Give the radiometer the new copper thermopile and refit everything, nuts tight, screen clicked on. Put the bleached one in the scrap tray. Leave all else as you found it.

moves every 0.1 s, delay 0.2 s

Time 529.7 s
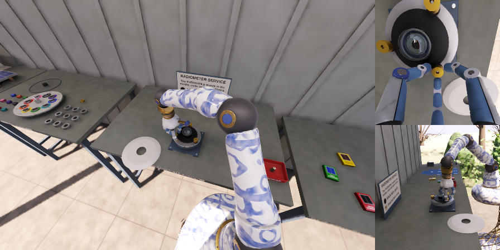C548 R482644365512599502430510430031t500477646i520512647m480512646e531557310 E517548

R500501500
R500500499500498500500
hold
hold
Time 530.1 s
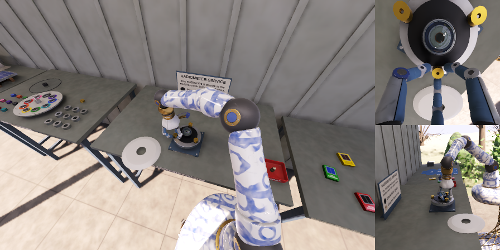C548 R482644365512599503475506403031t500477646i520512647m480512646e534559312 E517548

R501499500500503500500t500502500i497498500m502499500
R501499500501506500500t500508500i495497500m507496500
R500500500502516500500t500510500m509495500
R500500500504529501500t500505500i495497500m504497500
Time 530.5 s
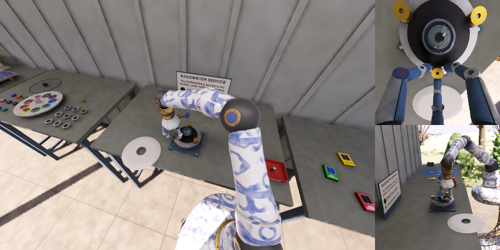C548 R483644365512599502474505403030t500477646i520512647m480512646e534559312 E517548

R500500500506543501500t500499500i495497500m499500500e495497496
R500500500507553501500t500505498i494497497m505495497
R500500500507558501500t500511495i489494494m512492494
R500500500507559502500t500516493i484492490m518489490
